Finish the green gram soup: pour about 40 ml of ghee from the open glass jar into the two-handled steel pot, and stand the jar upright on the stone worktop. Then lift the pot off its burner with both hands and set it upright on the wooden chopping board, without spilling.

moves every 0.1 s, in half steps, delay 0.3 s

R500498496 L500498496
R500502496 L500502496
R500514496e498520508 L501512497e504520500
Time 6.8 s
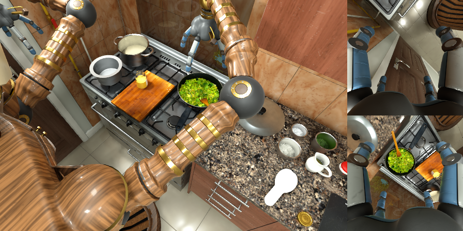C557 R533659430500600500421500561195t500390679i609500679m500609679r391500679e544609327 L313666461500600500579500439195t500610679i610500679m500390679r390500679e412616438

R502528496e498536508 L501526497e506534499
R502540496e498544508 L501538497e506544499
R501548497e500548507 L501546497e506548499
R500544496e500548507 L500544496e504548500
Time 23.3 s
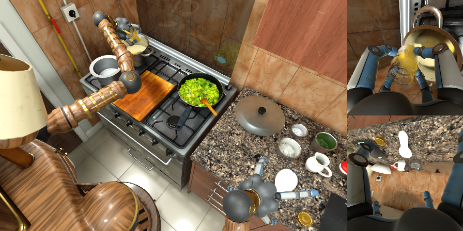C557 R589706296563571532495463593195t500390679i645500658m500609679r355500657e528711186 L436715542543573554523549416064t500544678i540500678m499460678r456501678e448688414

L553494410485508514500e535500442
L553496410485508514500e531500444
L555496409484508512500e528500446
L555496409486508511500e528502439
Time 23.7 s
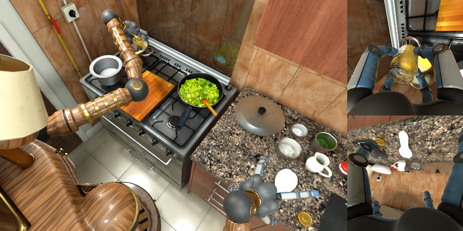C557 R590706296563571532495463593195t500390679i645500658m500609679r355500657e528711186 L448714522536583542514540409064t500544678i540500678m499460678r456501678e457688402

L555496409487510510500e528494434
L554496407489510509500e528486430
L552496408491510508500e525492429
L554498407491510508500e520504432
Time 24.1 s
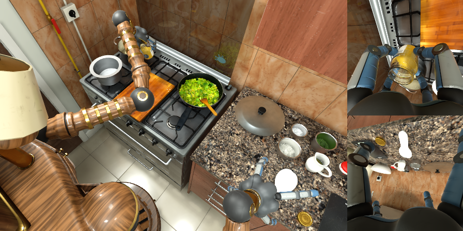C557 R590706296563571532495463593195t500390679i645500658m500609679r355500657e528711187 L460713502529590531505531405064t500544678i540500678m499460678r456501678e464688389

L555498409492512507500e516506434
L552500408494512506500e515508428
L554500407495512503500e513508425
L552498408497512502500e509508427
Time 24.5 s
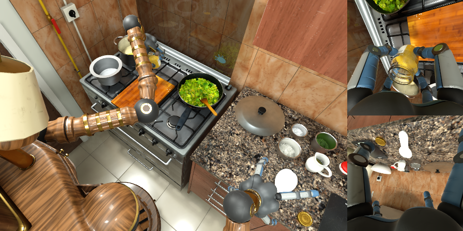C557 R590706296563571532495463593195t500390679i645500658m500609679r355500657e528711187 L472713481525594524497525403064t500544678i540500678m499460678r456501678e470687373

L552500408498512501500e506510421
L550500409498512501500
L550498409498514501500
L550498409498514501500
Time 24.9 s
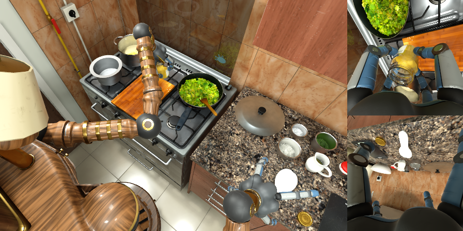C557 R590706296563571532495463593195t500390679i645500658m500609679r355500657e528711187 L485713461524595519487523403064t500544678i540500678m499460678r456501678e473689356

L550498409498512501500e495506430
L550498409498512501500e494498431
L550498409498512501500e491500435
L550498409498512501500e489504439
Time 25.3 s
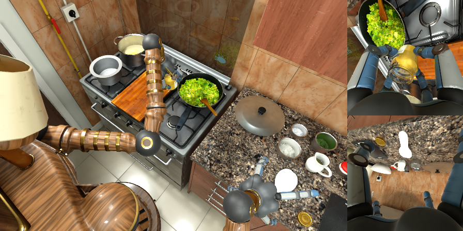C557 R590706296563571532495463593195t500390679i645500658m500609679r355500657e528711187 L497714441525595517478523405064t500544678i540500678m499460678r456501678e474693338

L550498409498512501500e487504440
L550498409498512501500e485502441
L549498410498514501500e484488439
L549498410498514501500e484506451
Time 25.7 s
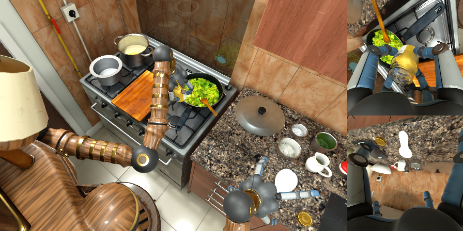C557 R590706296563571532495463593195t500390679i645500658m500609679r355500657e528710187 L510714420526596514469521407064t500544678i540500678m499460678r456501678e472694322

L549498407498512501500e486540473
L549498410498512501500e487546482
L550504412497512499500e485526472
L548512413497512499500e485522472
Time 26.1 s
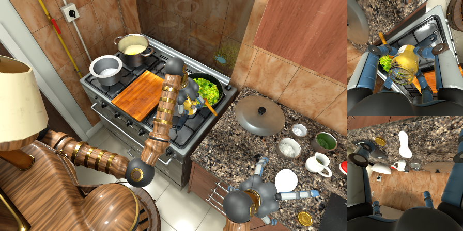C557 R590706296563571532495463593195t500390679i645500658m500609679r355500657e528711187 L522714400525596510460520411064t500544678i540500678m499460678r456501678e468694309

L545524417497510499500e485526474
L542534423500508500500e482524471
L538546431500508500500e481522469
L533556438499506498500e481526472
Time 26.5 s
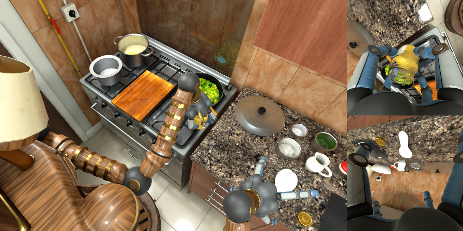C557 R590706296563571532495463593195t500390679i645500658m500609679r355500657e528710187 L534717380525597507452519414064t500544678i540500678m499460678r456501678e465702303

L527564448499504498500e480520470
L523570456499504498500e480522475
L517570462e482530483
L511566472e484532489
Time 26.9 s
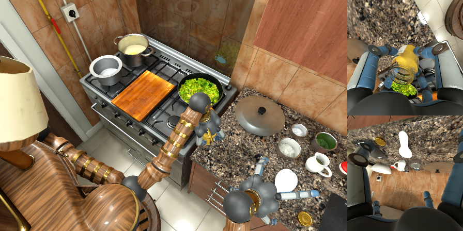C557 R590706296563571532495463593195t500390679i645500658m500609679r355500657e528710187 L544729365525597506448519417064t500544678i540500678m499460678r456501678e461708296

L506552482
L502534492
L498524497
L497516499
